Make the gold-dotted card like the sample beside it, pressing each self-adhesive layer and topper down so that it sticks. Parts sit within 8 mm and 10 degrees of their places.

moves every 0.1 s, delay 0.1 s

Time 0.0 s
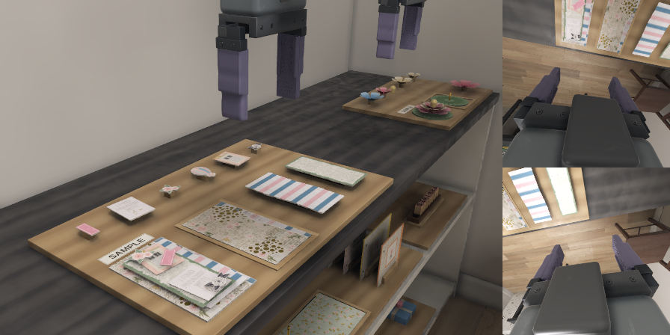C524 R562545470500600500559500580094e640500426 L502545387500600500559500580094e569501328

hold
B503499498
B511496492
B522492485
B532488478
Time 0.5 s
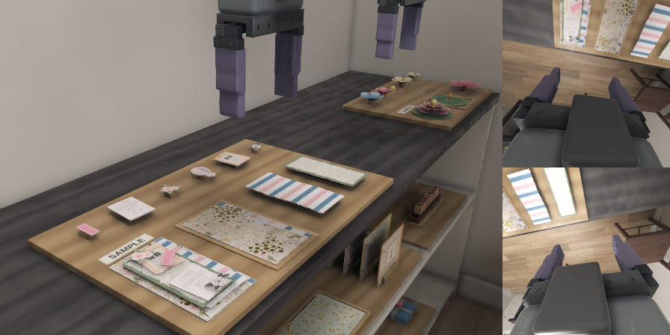C524 R562546473500600500561500579094e640500427 L500545392500600500561500579094e568501330

B541485472
B549482466
B555480462
B558478460
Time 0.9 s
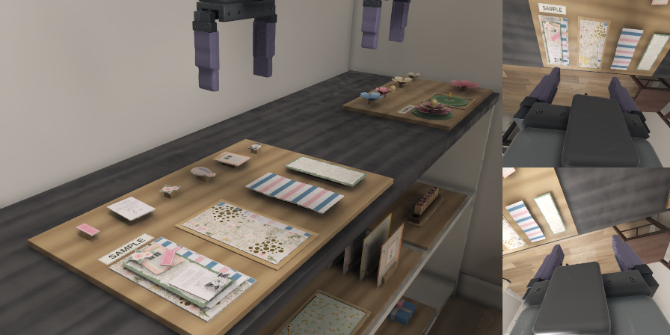C524 R561545496500600500568500573094e635500441 L492545421500600500568500573094e555501351

B559477458
B559477458
B557478460
B553480463
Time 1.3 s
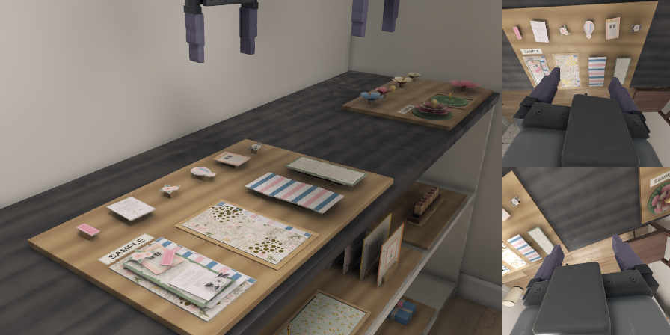C524 R564545528500600500577500564094e630500463 L486545462500600500577500564094e540501384

B547483467
B539486473
B530489479
B520493486
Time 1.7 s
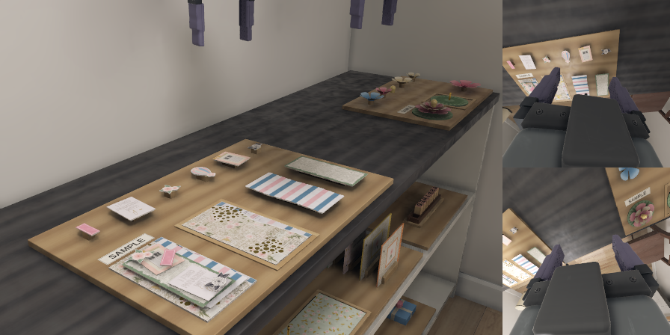C524 R569545551500600500583500556094e628500481 L485545492500600500582500557094e530501412

B509497494
hold
hold
hold
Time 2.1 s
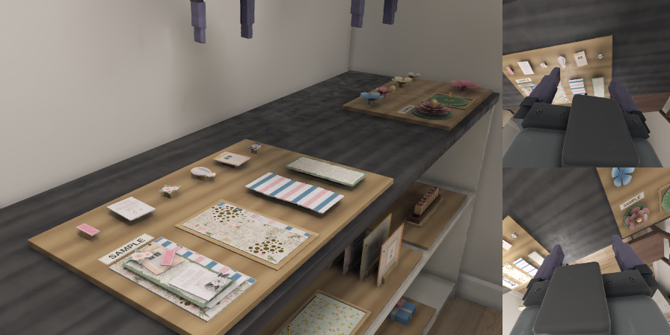C524 R570545554500600500584500555094e628500486 L485545497500600500583500555094e528501419

hold
hold
L506506491500498500500
L513513481500496500500
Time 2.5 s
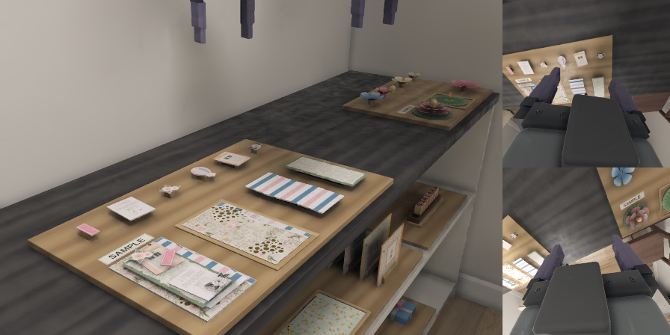C524 R570545555500600500584500555094e628500486 L485545497500600500583500555094e528501419

L520519471500494500500
L524523466500493500500
L525525463500493500500
L525525462500493500500
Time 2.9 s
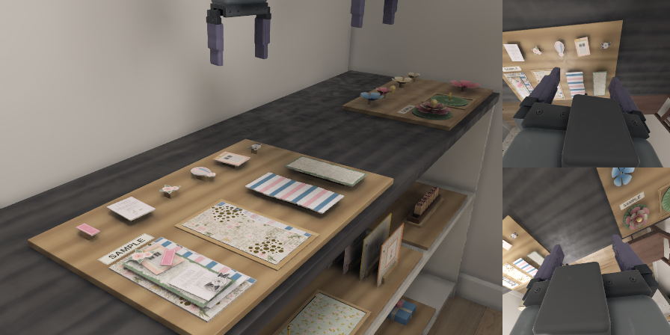C524 R570545555500600500584500555094e628500486 L494554484500600500578500563094e535501406

L525525462500492500500
L526525462500492500500
L526525463500492500500
L525525463500492500500
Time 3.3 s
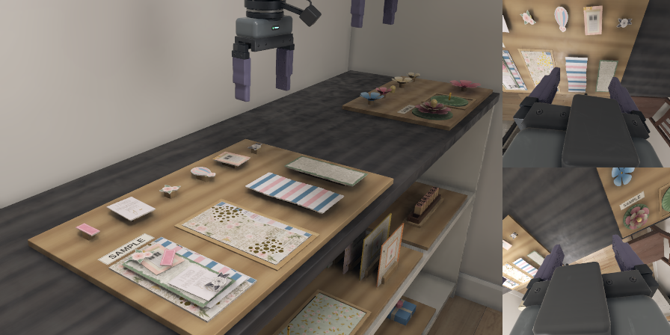C524 R570545555500600500584500555094e628500486 L505565467500600500570500572094e544498388

L524527465500493500500
L522528468500494500500
L517527475500495500500
L511525483500496500500
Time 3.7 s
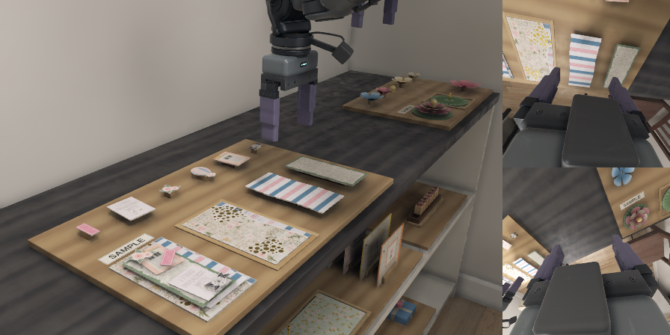C524 R570545555500600500584500555094e628500486 L515577451500600500562500579094e552493376

L506519491
L503512497
L501506499
L500503500
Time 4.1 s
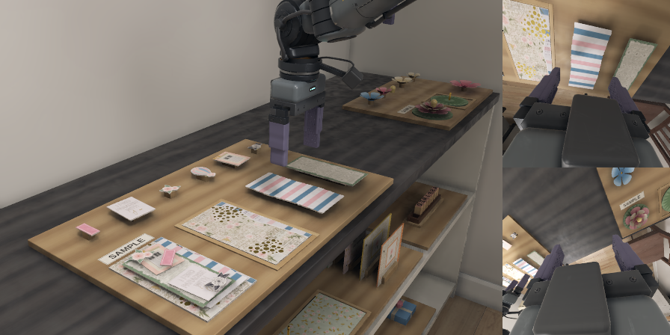C524 R570545555500600500584500555094e628500486 L518585448500600500560500580094e555492375

hold
hold
hold
L499512500
L499525500
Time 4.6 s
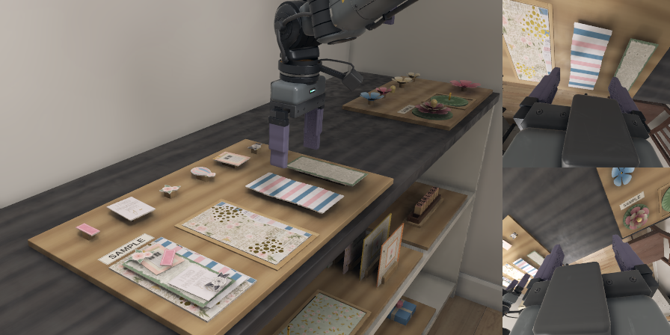C524 R570545555500600500584500555094e628500486 L518585448500600500560500580094e555492375

L500532501
L501533501
L500526500
L500516500
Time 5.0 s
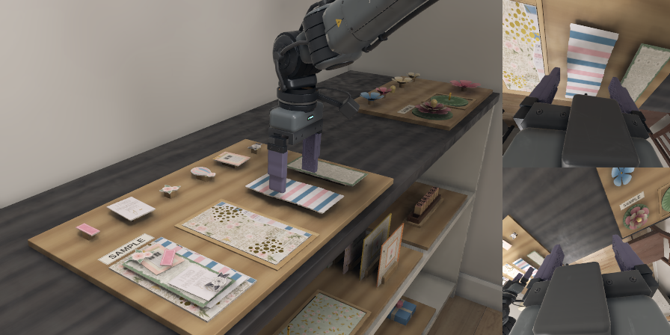C524 R570545555500600500584500555094e628500486 L517598448500600500560500580094e554495381

L500507499
hold
L500500500
L500500500500500500481
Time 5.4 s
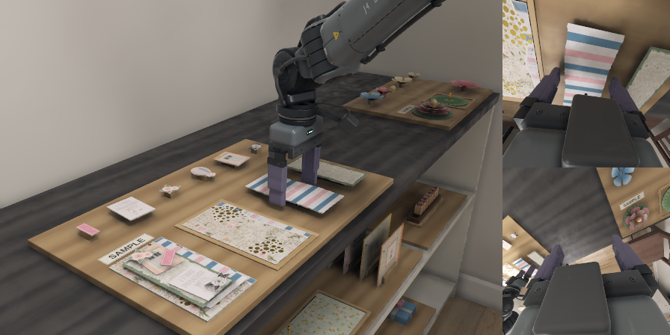C524 R570545555500600500584500555094e628500486 L517602448500600500560500580094e553495383

hold
L500500500
hold
hold
hold
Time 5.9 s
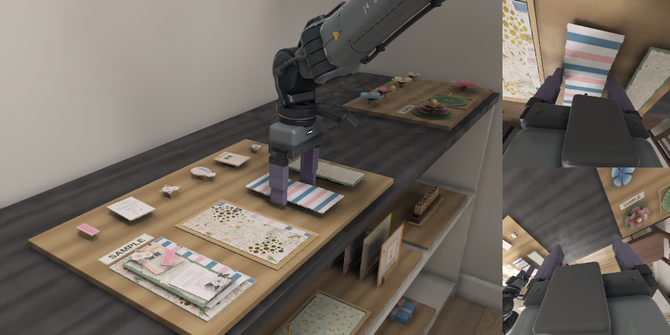C524 R570545555500600500584500555094e628500486 L517603448500600500560500580080e553495383

hold
hold
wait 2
L497488496
L492478489
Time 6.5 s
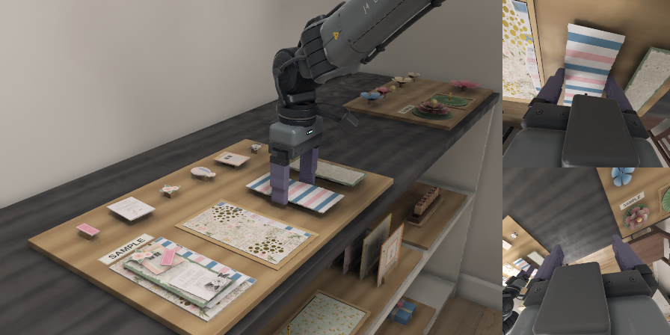C524 R570545555500600500584500555094e628500486 L517602448500600500560500580079e553495383

L483483475
L474492463
L470497457500499500500
L470500458
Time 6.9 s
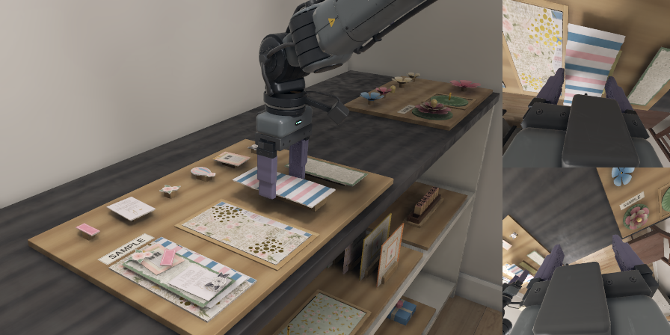C524 R570545555500600500584500555094e628500486 L510596438500600500560500580079e557492377

L475506465
L481512474
L489513486
L496511494
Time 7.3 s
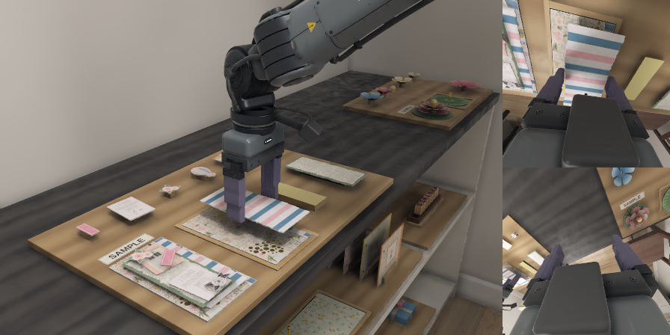C524 R570545555500600500584500555094e628500486 L499598423500600500559500581079e557492377

L500507499
hold
hold
hold
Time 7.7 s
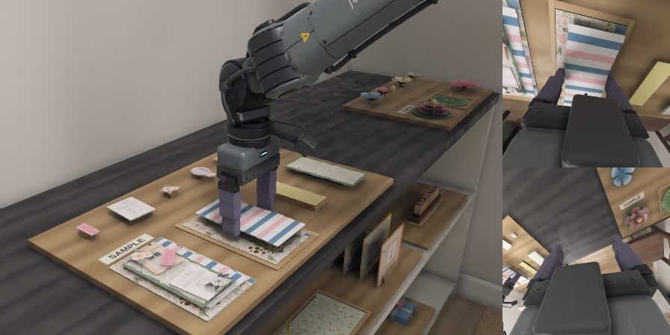C524 R570545555500600500584500555094e628500486 L498601421500600500559500581079e556493378

L499504500
L499508500
L499507501
L500505500500500500510
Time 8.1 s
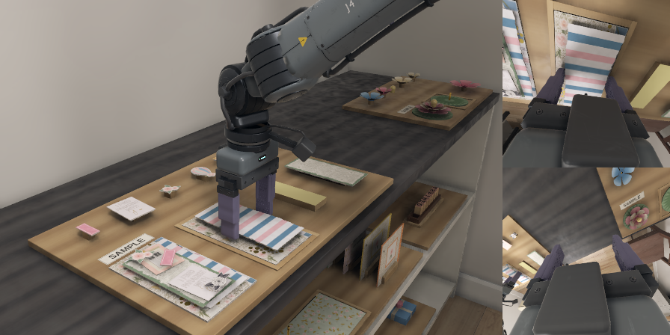C524 R570545555500600500584500555094e628500486 L497603421500600500559500581079e555493378

L500503500500500500509
hold
hold
hold
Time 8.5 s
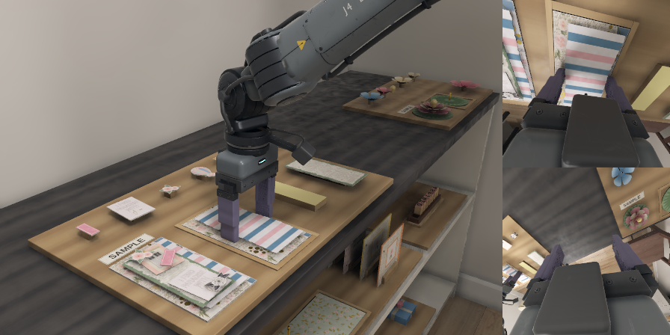C524 R570545555500600500584500555094e628500486 L497604421500600500559500581082e554494379

hold
L501499500
L501495500
L500492499
L500494499
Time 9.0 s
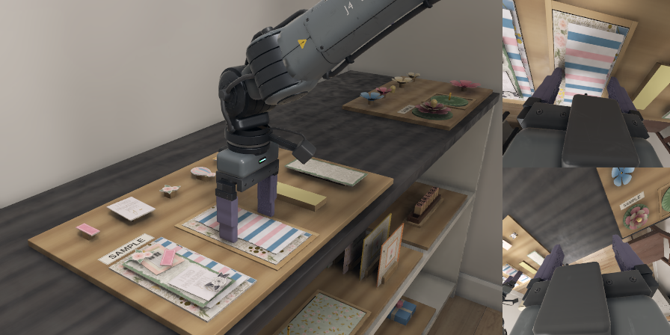C524 R570545555500600500584500555094e628500486 L497603421500600500559500581088e554493378

hold
hold
L499500500500501500464
L499500500
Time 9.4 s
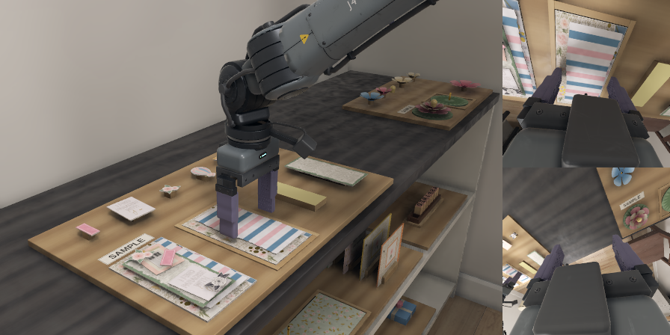C524 R570545555500600500584500555094e628500486 L497602421500600500559500581088e555493378

L500500500500500500500
hold
hold
hold
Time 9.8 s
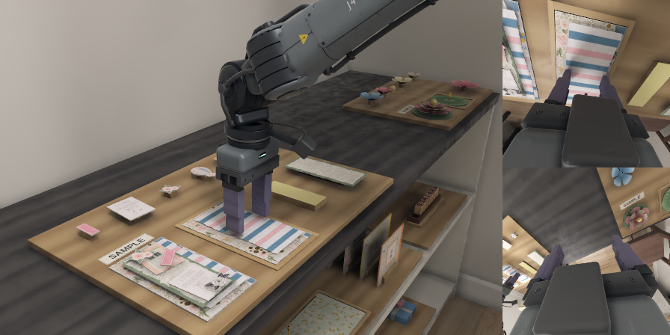C524 R570545555500600500584500555094e628500486 L497602421500600500560500580052e555493378

hold
L500503500
L500507500
L500508500
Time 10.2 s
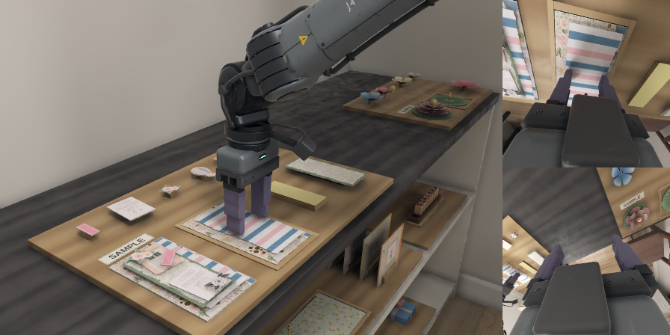C524 R570545555500600500584500555094e628500486 L497603421500600500560500580052e555493378

L500506500
L500506500
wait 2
L500493500
L501480502500500500529
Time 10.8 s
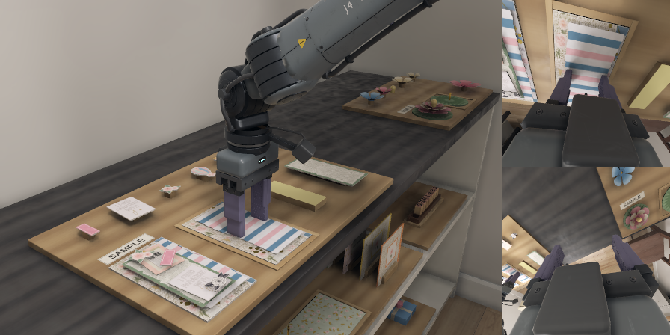C524 R570545554500600500584500555094e628500486 L497604421500600500560500580052e554493378

L507469510
L514468520
L523479531
L529492540
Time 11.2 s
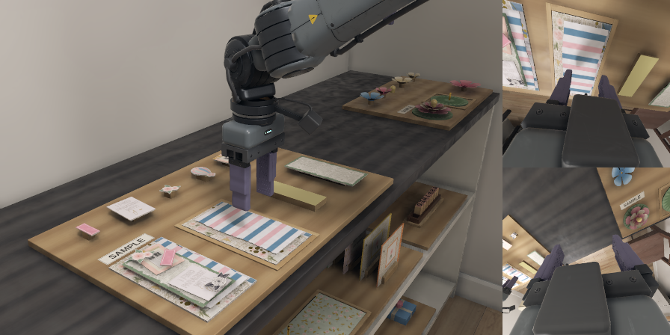C524 R570545555500600500584500555094e628500486 L500592426500600500560500580052e560491376

L531498543
L531499544
L531499543
L531499543
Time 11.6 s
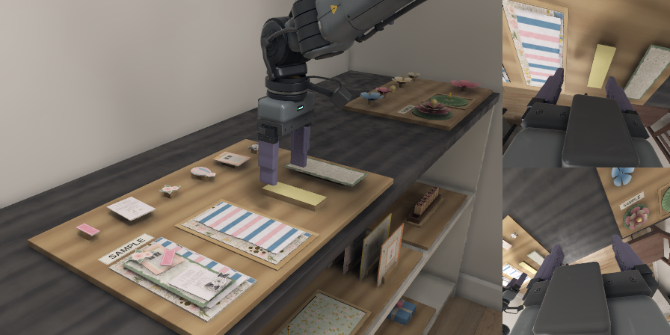C524 R570545555500600500584500555094e628500486 L514590444500600500559500580081e556492376

L530499542
L529499541
L525501536
L520503528
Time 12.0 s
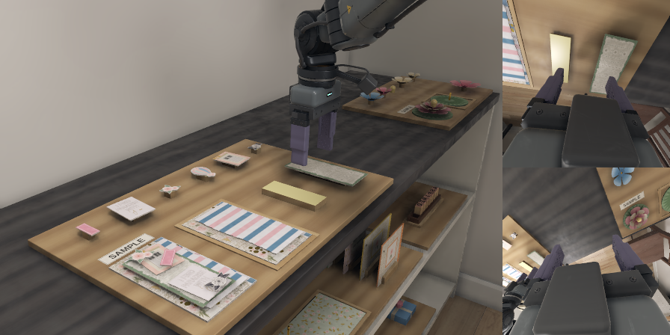C524 R570545555500600500584500555094e628500486 L528590462500600500559500580081e549496384

L513505517
L507506509
hold
L500501501
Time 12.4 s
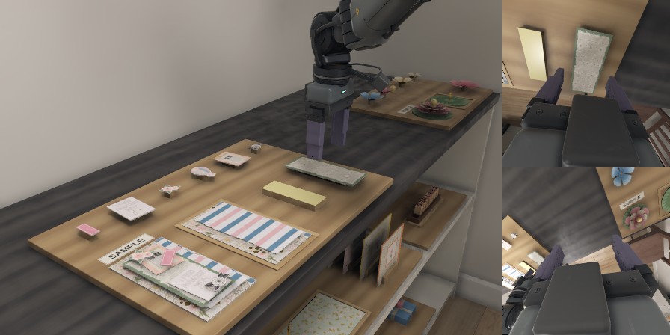C524 R570545555500600500584500555094e628500486 L534592471500600500560500580081e548499391

L500500500
hold
L500501500
L500508500
L500515500
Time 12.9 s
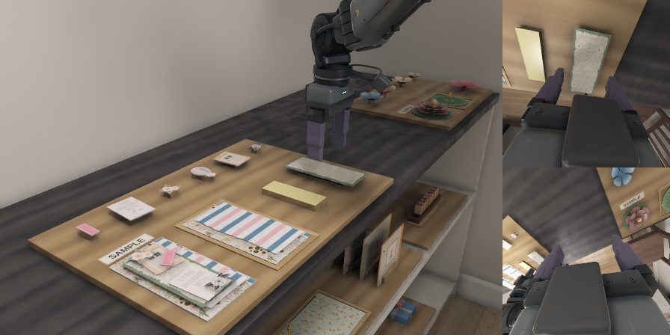C524 R570545555500600500584500555094e628500486 L534592471500600500560500580081e548499391

L501519500
L501519500
L500514500
L500509500
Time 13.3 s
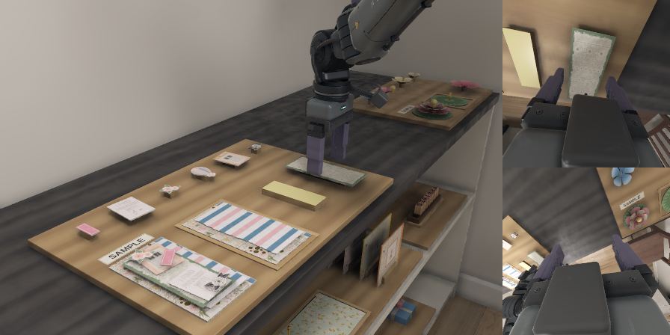C524 R570545555500600500584500555094e628500486 L535600471500600500559500580081e549499395

hold
hold
L500500500500500500480
hold
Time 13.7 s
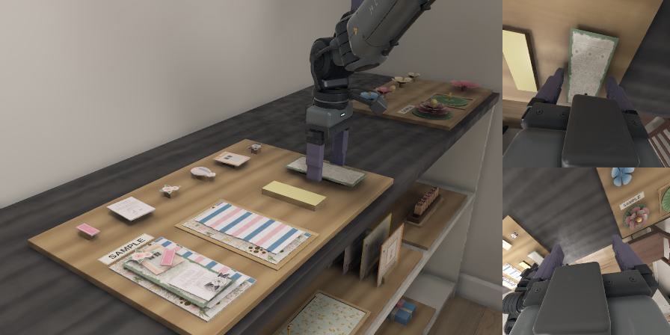C524 R570545555500600500584500555094e628500486 L535602471500600500560500580081e549499396

hold
hold
hold
hold
hold
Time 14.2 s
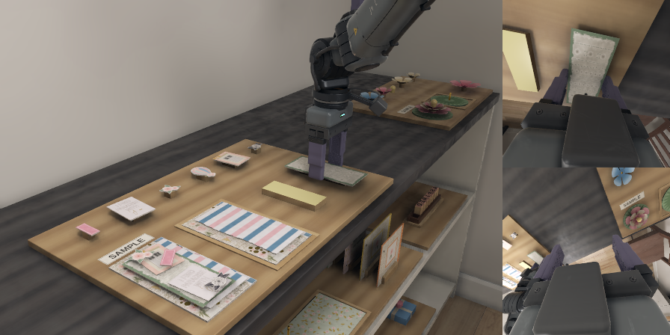C524 R570545555500600500584500555094e628500486 L535602471500600500560500580065e549499396

hold
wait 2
L497489497
L493479491
L484483477
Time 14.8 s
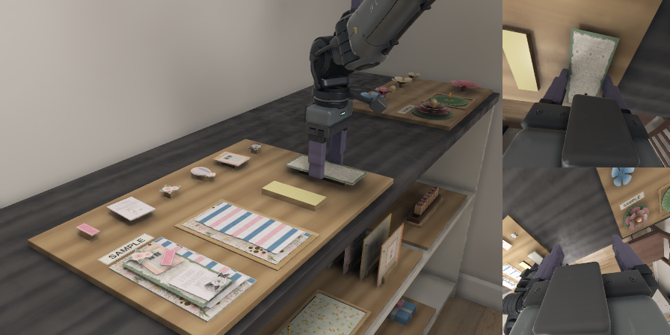C524 R570545555500600500584500555094e628500486 L534600471500600500560500580065e549499395

L476491465
L471497458
L470499457
L470500458
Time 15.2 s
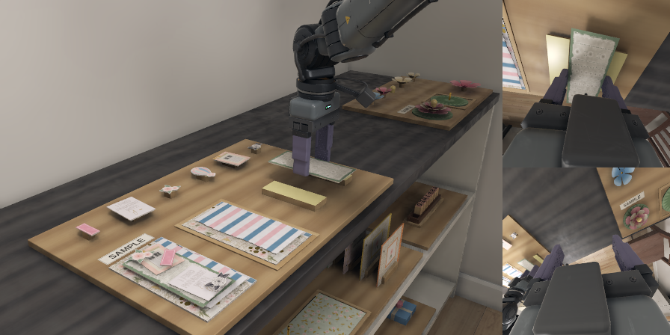C524 R570545555500600500584500555094e628500486 L524595457500600500560500580065e551496383

L470501458
L470501458e507493487
L470500458
L470500458
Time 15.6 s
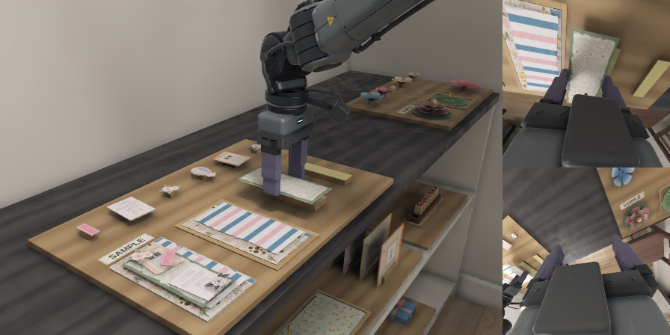C524 R570545555500600500584500555094e628500486 L511595439500600500560500580065e555492376

L473501461
L478505468
L483510476
L490512487
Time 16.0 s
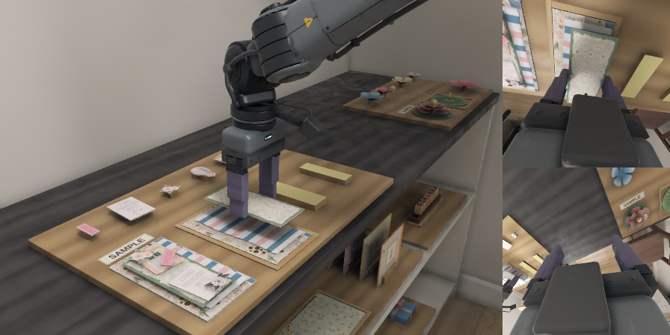C524 R570545555500600500584500555094e628500486 L499596422500600500560500580065e557491375

L496510495
L499506499
hold
L500500500
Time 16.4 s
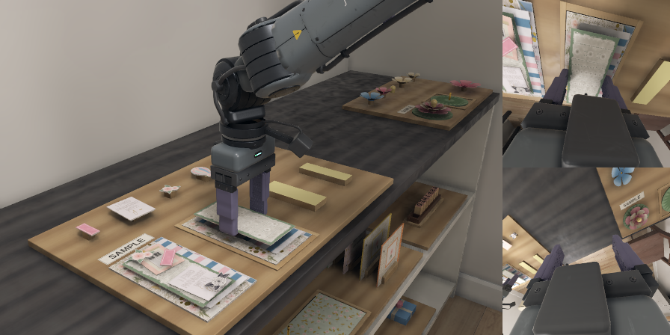C524 R570545555500600500584500555094e628500486 L496600418500600500560500580065e554492375

hold
hold
L501504500
L501508500
L500507500
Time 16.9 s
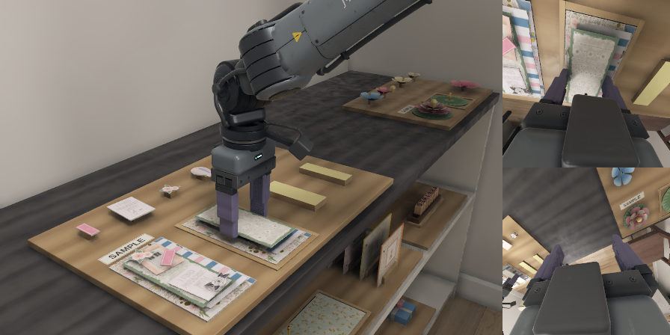C524 R570545555500600500584500555094e628500486 L496602418500600500560500580065e554492375

L500505500500500500510
L500503500500500500509
hold
hold
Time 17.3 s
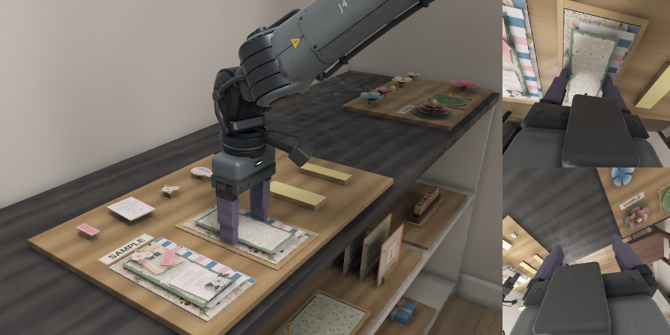C524 R570545555500600500584500555094e628500486 L496604418500600500560500580065e552493376

hold
hold
L500499500
L500495500
L500492500
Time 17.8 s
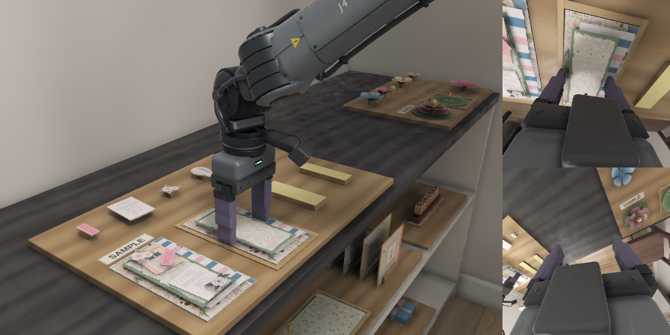C524 R570545555500600500584500555094e628500486 L496603418500600500560500580074e552493376

L500494500
hold
hold
L500500500500500500468
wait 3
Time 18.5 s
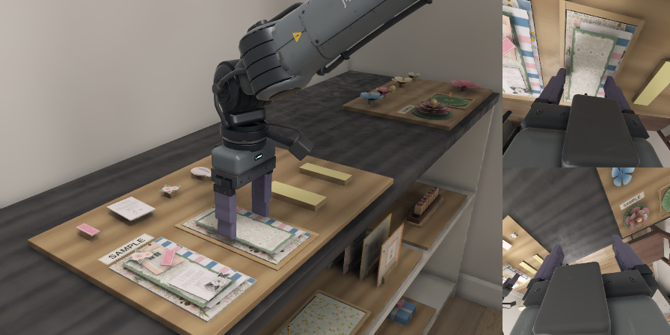C524 R570545555500600500584500555094e628500486 L496601418500600500560500580074e554492375

hold
hold
hold
hold
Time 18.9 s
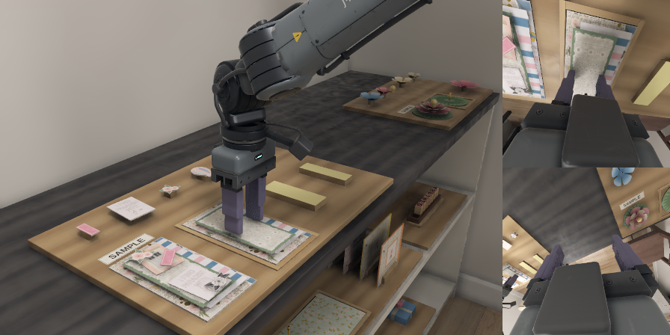C524 R570545555500600500584500555094e628500486 L496601418500600500560500580042e554492375

hold
L500503500
L500507500
L500508500
L500506500
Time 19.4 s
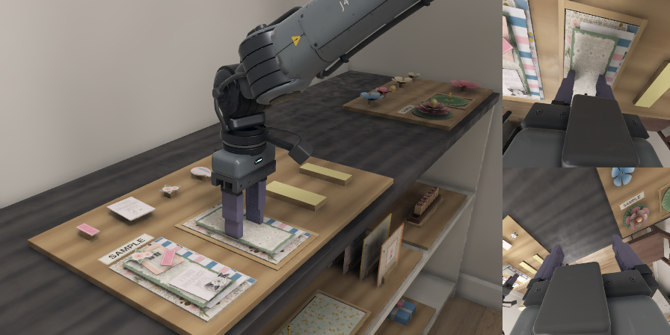C524 R570545555500600500584500555094e628500486 L496603418500600500560500580042e553493375

L500506501
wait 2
L500494500
L498481501500500500523
L488471503
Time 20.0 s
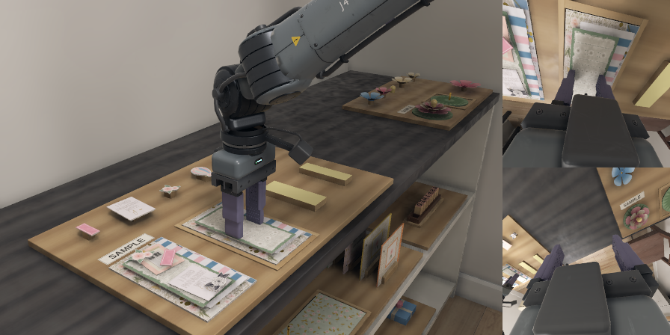C524 R570545555500600500584500555094e628500486 L496602418500600500560500580042e553493375

L476469506500501500500
L463480510500502500500
L454492513500502500500
L450497513500502500500
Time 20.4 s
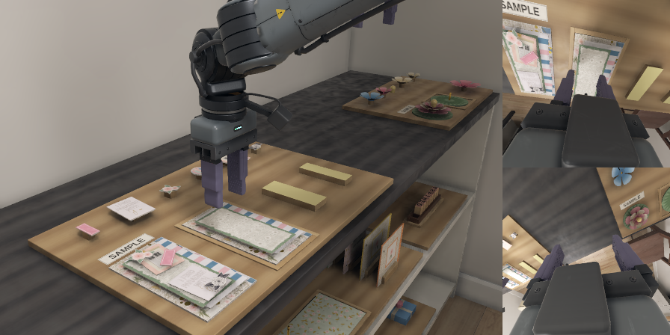C524 R570545555500600500584500555094e628500486 L486591421500600500561500579051e553494379

L450499513500503500500
L452499512500503500500
L454499512500502500500
L461500511500502500500
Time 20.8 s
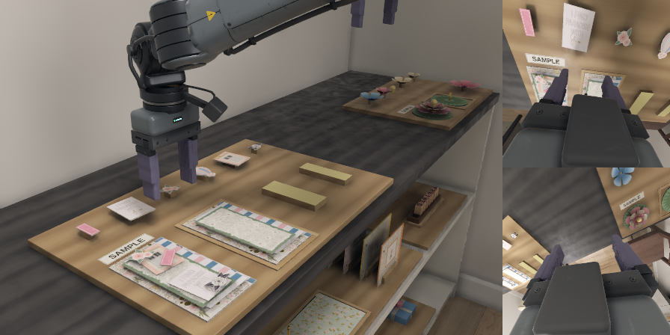C524 R570545555500600500584500555094e628500486 L464590427500600500564500577065e535499389

L469502508
L480505505500501501500
L490506502
L497504500
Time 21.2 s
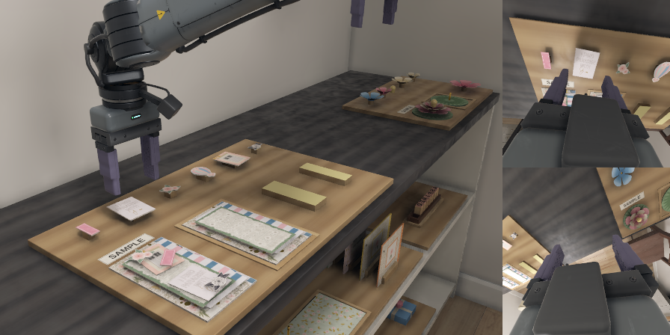C524 R570545555500600500584500555094e628500486 L450591431500600500566500575065e522500395

hold
hold
L500508500
L500516501
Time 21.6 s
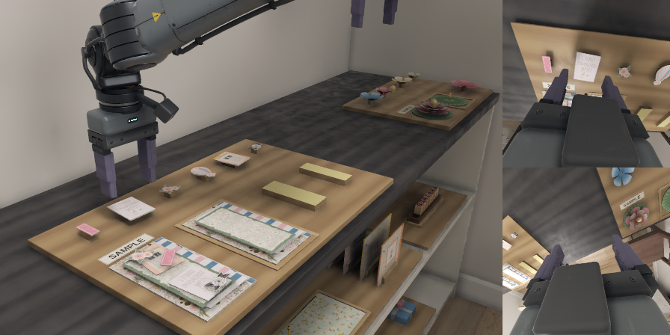C524 R570545555500600500584500555094e628500486 L450592431500600500566500575065e521499395

L500519501
L500519501
L500515501
L499509500
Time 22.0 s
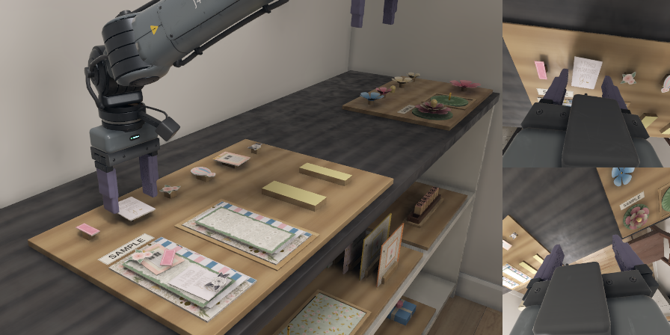C524 R570545555500600500584500555094e628500486 L450600431500600500566500575065e517499396

L500504499
hold
hold
L500500501500500500480
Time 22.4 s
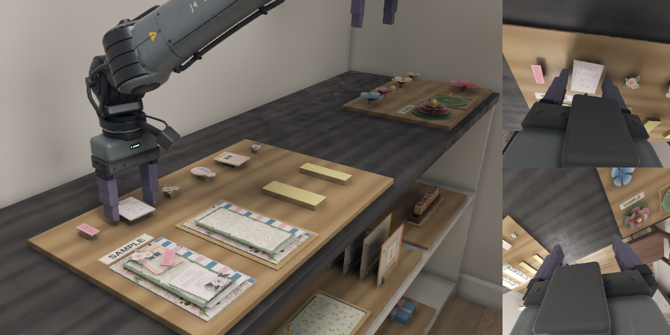C524 R570545555500600500584500555094e628500486 L450602431500600500566500575065e516499397

hold
L500500500
hold
hold
hold
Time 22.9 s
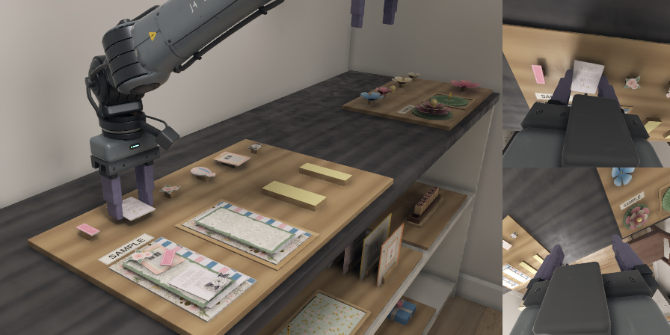C524 R570545554500600500584500555094e628500486 L449602431500600500566500575049e515499396

hold
hold
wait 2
L504488499
L511478496
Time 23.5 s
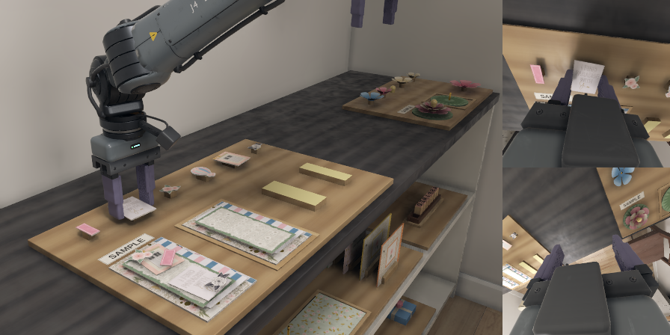C524 R570545555500600500584500555094e628500486 L450602431500600500566500575049e516499397

L528483490500498499500
L543492486500496499500
L551497483500496500500
L552500482500496500500
